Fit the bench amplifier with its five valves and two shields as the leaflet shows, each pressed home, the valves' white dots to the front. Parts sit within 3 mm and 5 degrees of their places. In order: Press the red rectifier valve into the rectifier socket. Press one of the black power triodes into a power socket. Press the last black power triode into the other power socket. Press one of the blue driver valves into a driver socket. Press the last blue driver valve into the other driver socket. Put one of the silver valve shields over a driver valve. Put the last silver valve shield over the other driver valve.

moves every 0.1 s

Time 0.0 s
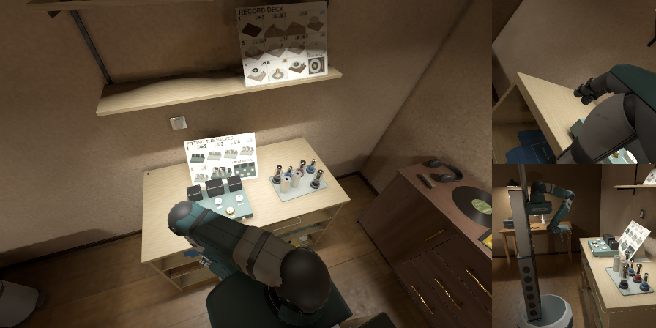C549 R466733304458588522426453548096t515488623i521606624m504606625e458637314

hold
B500500498
B500500493
B500500485
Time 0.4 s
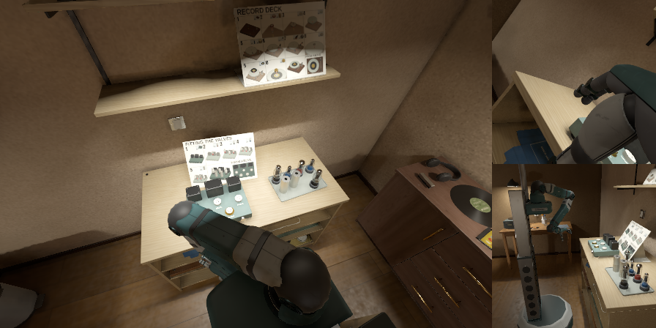C549 R466733304458588522426453548096t515488623i521606624m504606625e457637313

B500500477
B500500470
B500500464
B500500458
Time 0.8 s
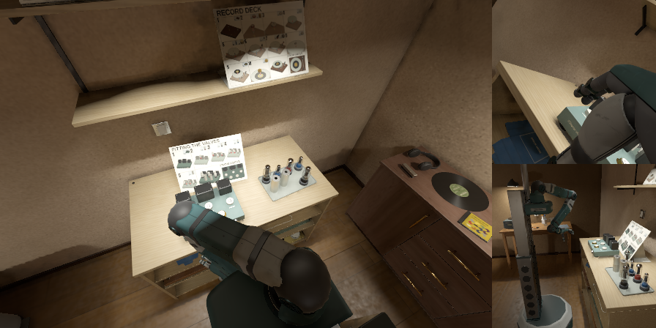C549 R466733304458588522426453548096t515488623i521606624m504606625e457637312

B500500451
R501500501 B500500445
B500500440
B500500434
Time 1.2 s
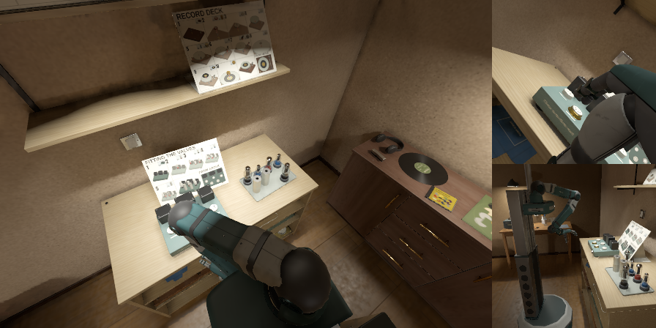C549 R466733304458588523426453549096t515488623i521606624m504606625e456637312

B500500429
B500500426
B500500424
B500500420
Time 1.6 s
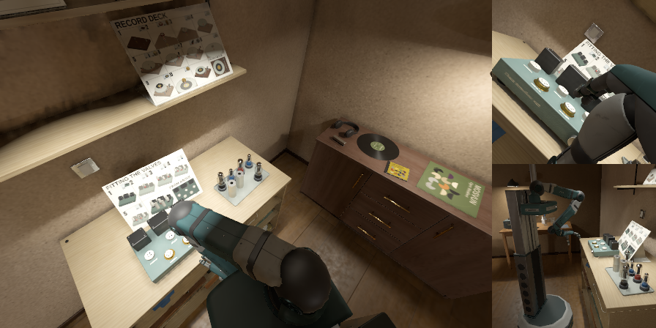C549 R466733304458588523426453549096t515488623i521606624m504606625e456637311

B500500418
B500500417
B500500415
B500500415
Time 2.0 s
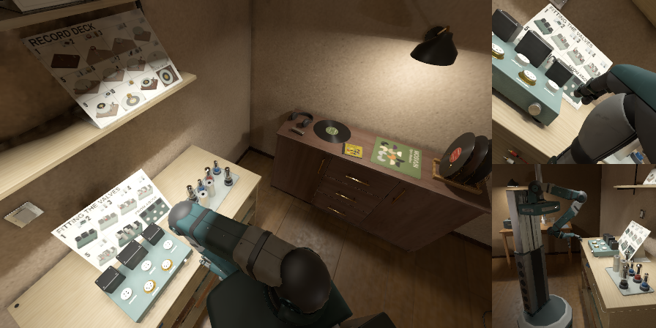C549 R466733304458588522426453549096t515488623i521606624m504606625e456637311

B500500416
B500500417
B500500419
B500500421
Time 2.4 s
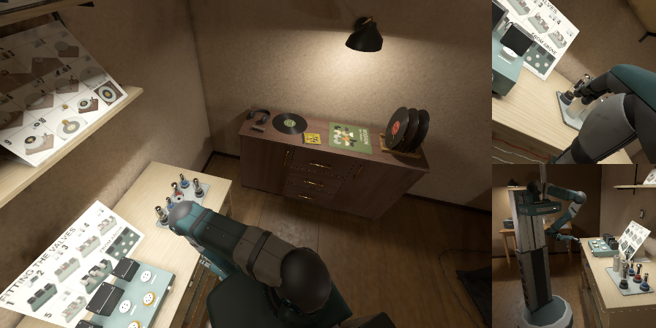C549 R466733304458588522426453549096t515488623i521606624m504606625e456637311

B500500424
B500500427
B500500432
B500500437
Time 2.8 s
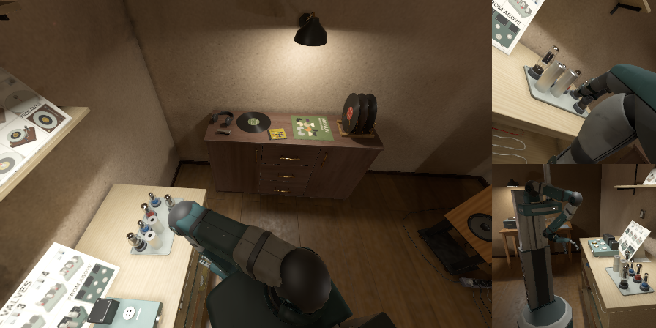C549 R466733304458588522426453549096t515488623i521606624m504606625e457637312

B500500442
B500500447
B500500453
R500500500 B500500460
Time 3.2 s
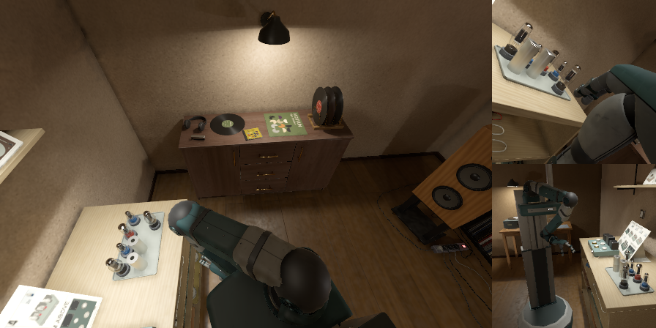C549 R466733304458588522426453549096t515488623i521606624m504606625e457637312

B500500467
B500500474
B500500480
B500500488
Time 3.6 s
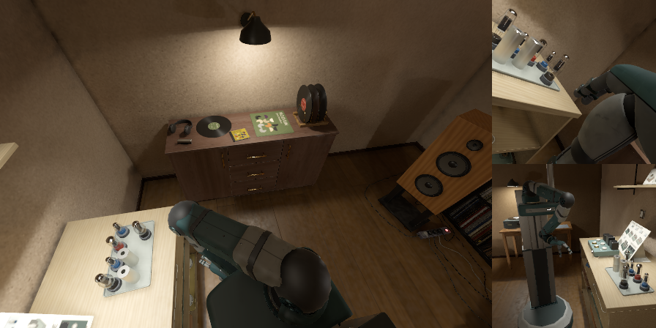C549 R466733304458588522426453549096t515488623i521606624m504606625e458637313

B501500495
R500500499 B508500498
B521500497
R499500502 B535500494
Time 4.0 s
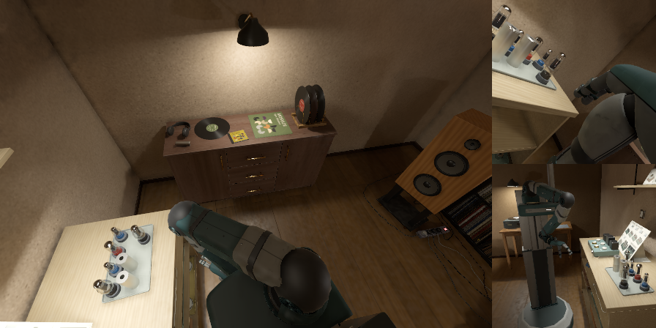C549 R466733304458588523426452548096t515488623i521606624m504606625e458637313

B547500491
B555499490
B559499489
B558499490
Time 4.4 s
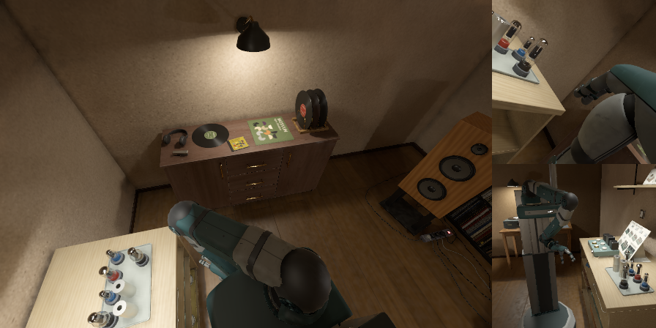C549 R466733304458588522426453548096t515488623i521606624m504606625e459637310

B553500491
B544500493
B532500494
B518500496
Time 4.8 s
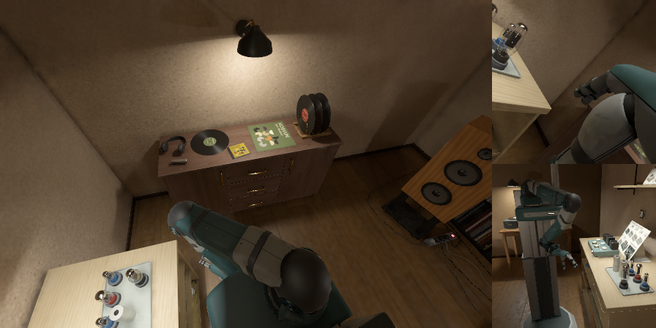C549 R466733303458588522426453549096t515488623i521606624m504606625e458637312

hold
hold
hold
hold
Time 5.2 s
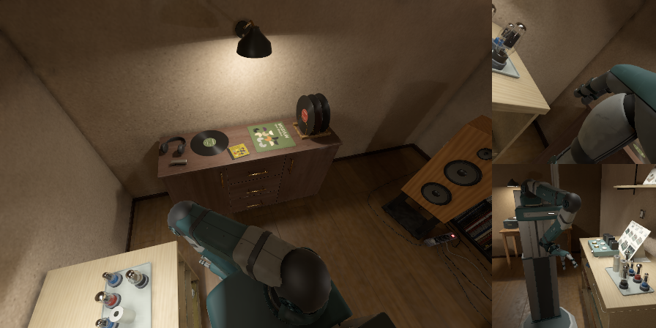C549 R466733304458588522426453548096t515488623i521606624m504606625e458637314

hold
R500501500
R500505499e500505500
R500511500e500512500
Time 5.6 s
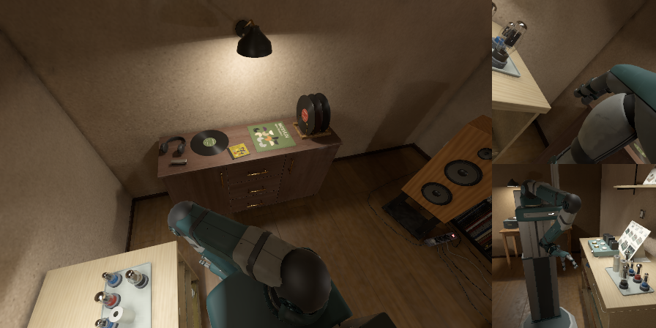C549 R466733304458588522426453548096t515488623i521606624m504606625e458636314

R500517501e500517500
R500522500e500521500
R500526499e501525499
R500524500e501523500
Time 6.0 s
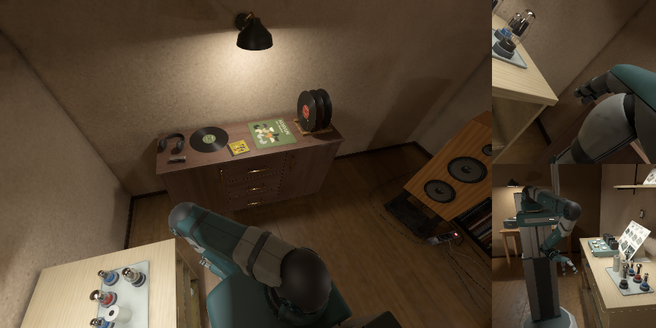C549 R466735304458588522426453548096t515488623i521606624m504606625e458637313

R500519500e500519500
R501518500e500518500
R500516500e500517500
R500518500e500518500
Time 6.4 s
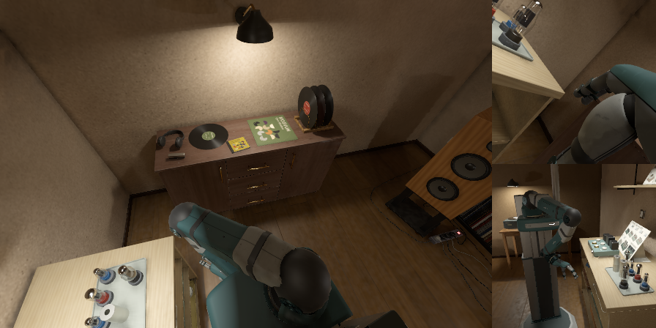C549 R466735304458588522426453548096t515488623i521606624m504606625e458637313

R500517500e500517500
R500517500e500517500
R500517500e500517500
R500517500e500518500
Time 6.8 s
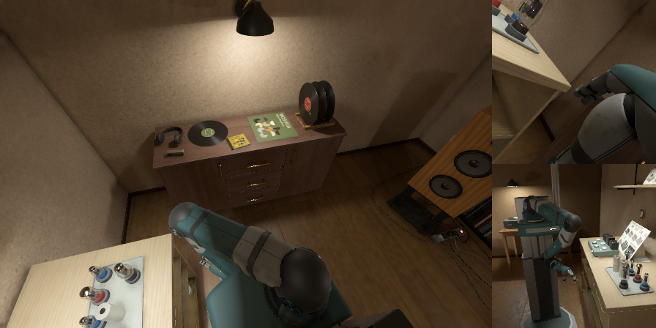C549 R466735304458588522426453548096t515488623i521606624m504606625e458638313

R500518500e500519500
R500520500e500520500
R500519500e500519500
R500519500e500519500
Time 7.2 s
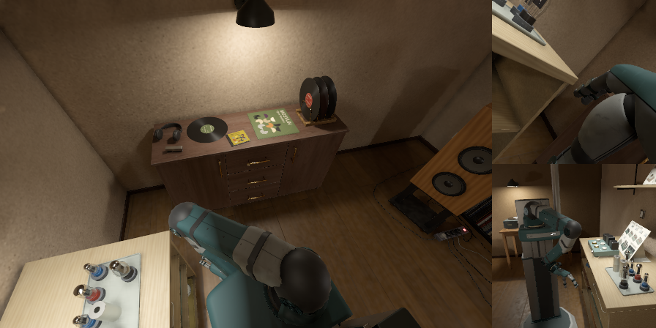C549 R466735304458588522426453548096t515488623i521606624m504606625e458637313

R500519500e500519500
R500518500e500519500
R501517500e500518501
R500514500e499515501
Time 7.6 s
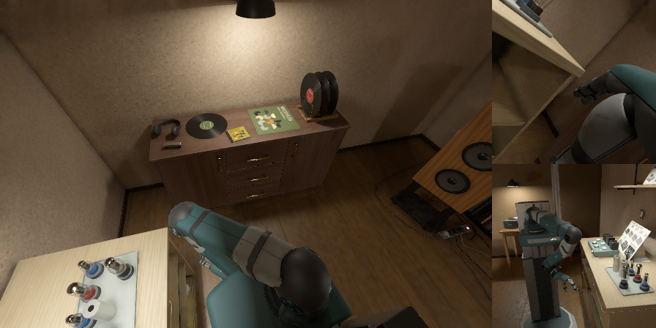C549 R466734304458588522426453548096t515488623i521606624m504606625e458637313

R500510500e499511501
hold
hold
hold
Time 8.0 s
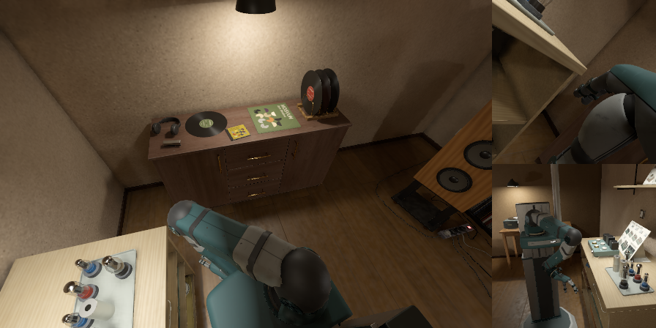C549 R466732304458588522426453548096t515488623i521606624m504606625e458636314

R500501500
hold
R497499499500499500500t500506501i500494501m500493500
R487493497500496500500t500512501i500488501m500488500
R474485495500493499500t500512501i500486501m500488500
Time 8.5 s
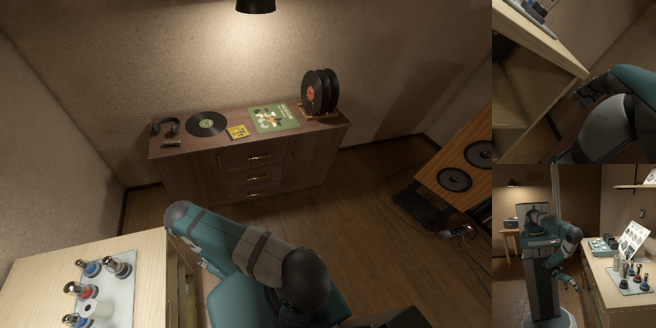C549 R462730303458588521424453546085t515497624i521596626m504597625e456634312

R461478492501490497500t500512500i500489500m500488500
R452473490501487495500t500512500i500489500m500488500
R449471489501487493500t500512500i500490500m500488500
R449470488502487491500t500506500i500497500m500498500
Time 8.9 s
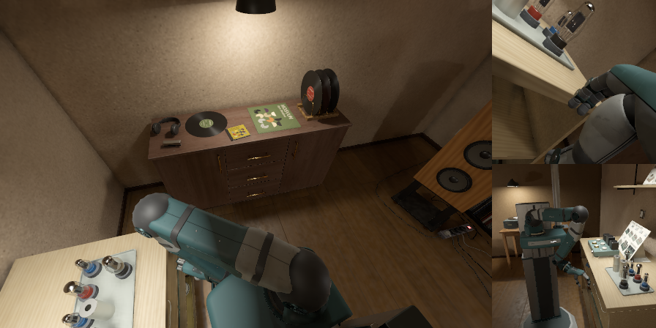C549 R442719299462591515414459530057t515511624i521583626m504583625e450608301

R448470488503488491500t501518498i500490499m500495499
R448470487503488491500t500504500i500497500m500498500
R448471487503489491500t501515498i500488499m500491499
R448471487503490491500t499493500i500503500m500499500
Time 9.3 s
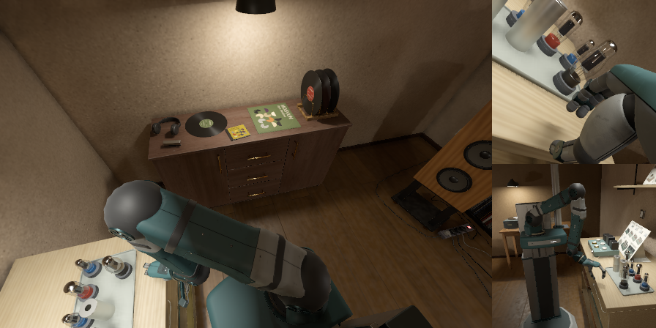C549 R420707294472595514405470512038t516523624i521574625m504578625e455579289

R448470487503490491500
R448470487503490491500t499491501
R448471487503491491500
R447472487503491491500
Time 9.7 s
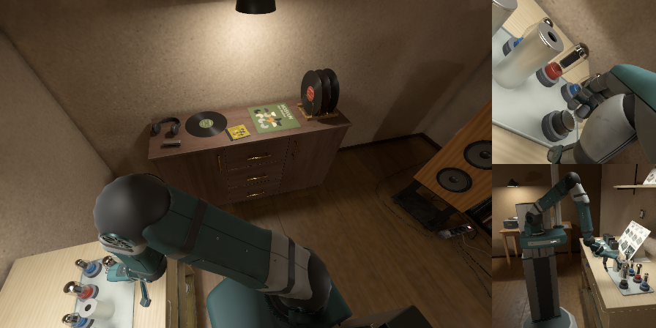C549 R397694289483597516401483498051t515514624i521580625m504580625e463565281

R447472486503491491500
R447473486503491492500
R446475486503492493500
R447478487503493493500
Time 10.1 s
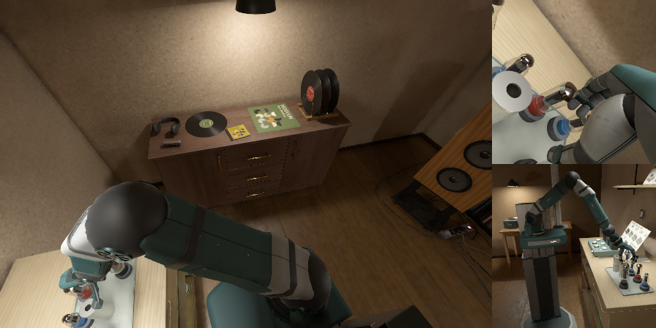C549 R374683283493598519401496484052t515514624i521580625m504580625e463564277

R451484487502494495500
R458490489501496498500
R471499492
R485507496500499500500
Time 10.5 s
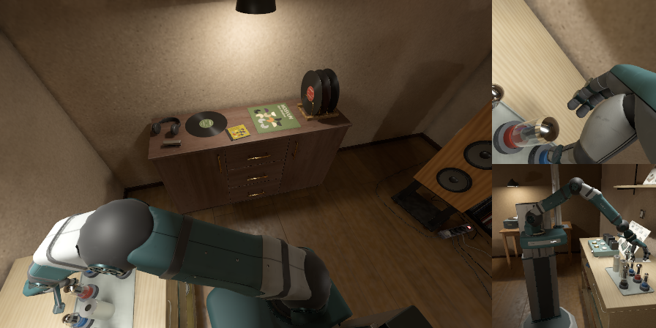C549 R359681280496598520402500479052t515514624i521580625m504580625e457572275

R494507498
R498503499
hold
hold
R501505501
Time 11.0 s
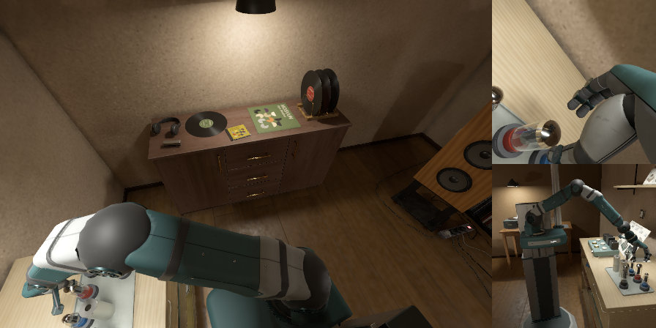C549 R358682279496598520402500479052t515514624i521580625m504580625e456574275

R501511501
R501518501
R501521500
R501519500
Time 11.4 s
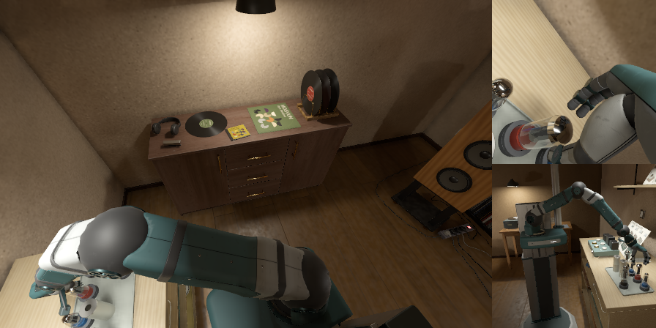C549 R358689279496598520402500479052t515514624i521580625m504580625e454578275

R500515500t501507500i500495500m500496500
R500511500
R500508500i500495500m500496500
Rt500504500i500495500m500496500
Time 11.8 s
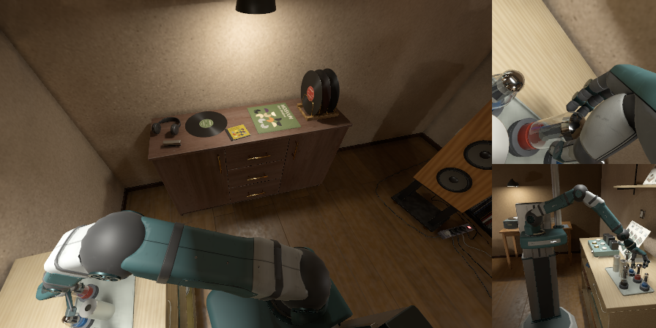C549 R358694279496598520402500479041t515520624i521576625m504576625e452581275

Rt500504500i500495500m500496500
Ri500495500m500496500
Rt500504500i500496500m500496500
Rt500499500i500501500m500496501
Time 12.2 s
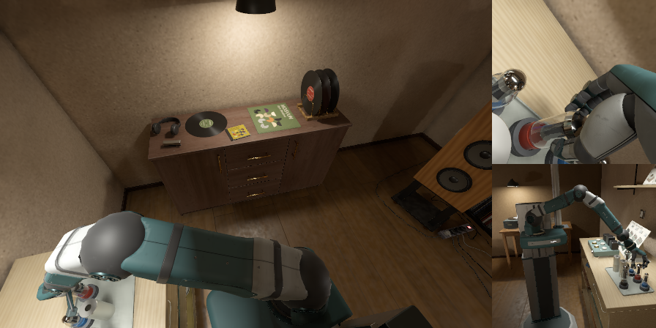C549 R358694279496598520402500479034t515522625i521571625m504572625e452582275

Ri500501500m500496501
Rt500506499i500496500m500500499
R500501500t501516496i500490498m500498498
Rt501516496
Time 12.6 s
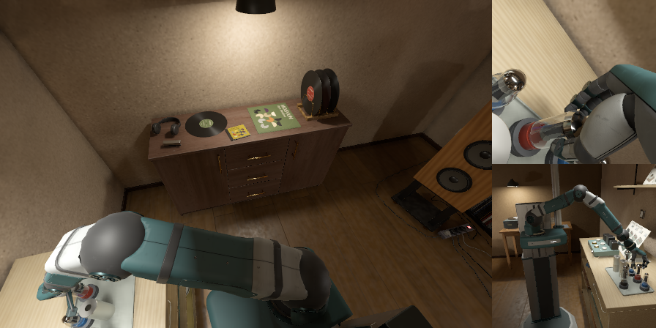C549 R358694279496598520402500479033t515523624i521570626m504571625e452582275

Rt501516496i499490497m500496499
R501499500t501516496i499489497m500495499
R501491501t501516496i499488497
R500481501499501500500t502517496
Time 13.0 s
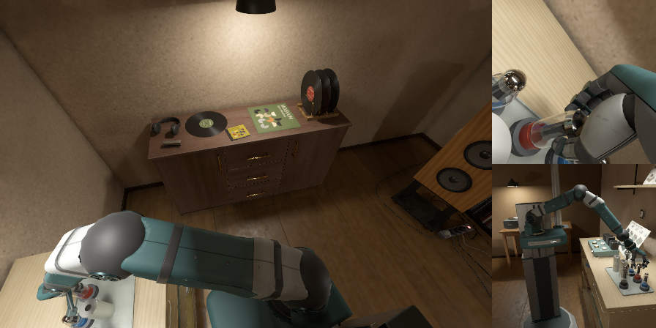C549 R358693279496598520402500479031t515524624i521570625m504571625e452581275

R500470501494508497500
R500465502489516493500t502518496i500487497
R500468504484524489500t502519495i500486497m500494498
R501477505481530487500t502522494i499485496
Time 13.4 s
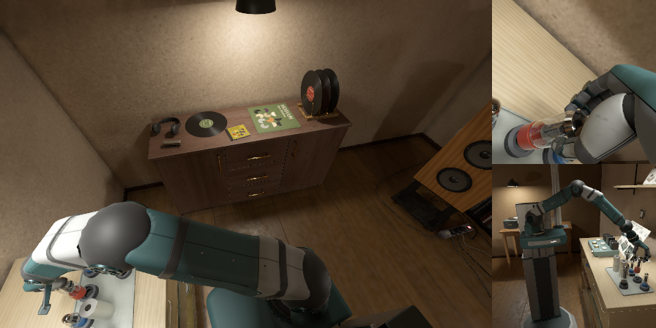C549 R358680280508600505400508500031t515524624i521570625m504570625e455575276

R502482505481534486500i499484496m501493498
R503484505483535485500
R505485506485536485500
R507487506487537486500
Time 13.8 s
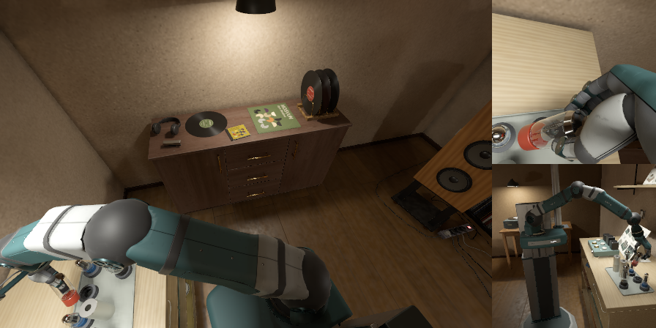C549 R360673280522593471417534544031t515524624i521570625m504570625e455577278

R509488505489537486500
R511488504491537485500
R513489504493538484500
R514491504495538484500
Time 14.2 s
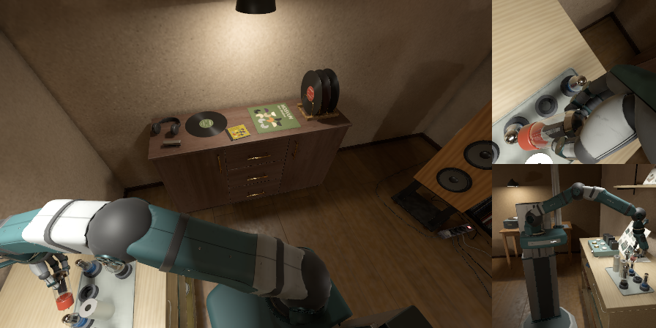C549 R365667281517582446462556573031t515524624i521570625m505570625e454579280

R516492504497538484500
R517493503499538484500
R518494501502537483500
R518495501504537483500
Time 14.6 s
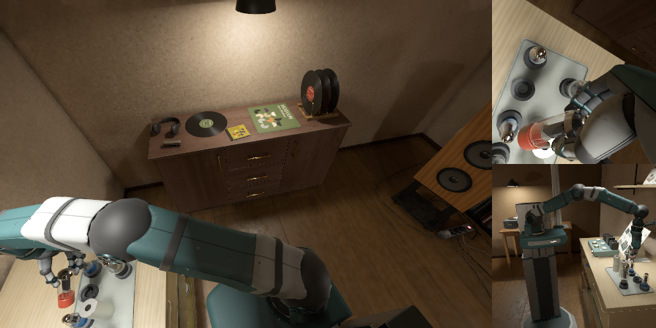C549 R371664282503579439520559578031t515524624i521570625m505570625e453581280

R518495500506537482500
R519495499509536482500
R519496499511535481500
R518496498513534481500
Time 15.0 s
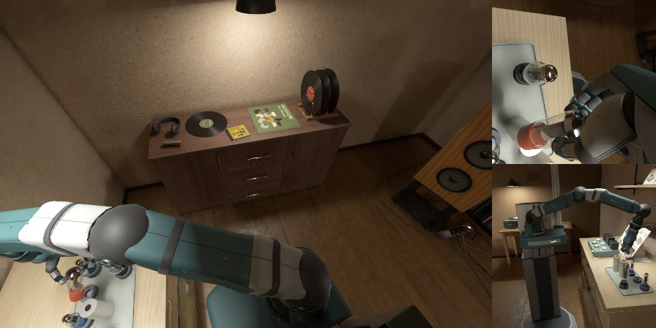C549 R379662283494587451572538558031t515524624i521570625m505570625e451585279

R519496498516533481500
R520495498517530482500
R523494498515523485500
R523495499511516489500
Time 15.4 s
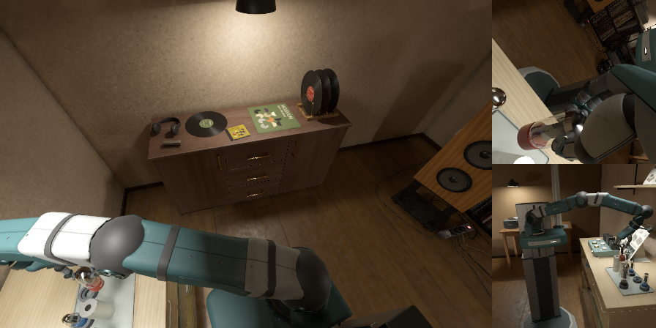C549 R388660283500597475597506525031t515524624i521570625m505570625e449590278

R516497500506509494500
hold
hold
hold
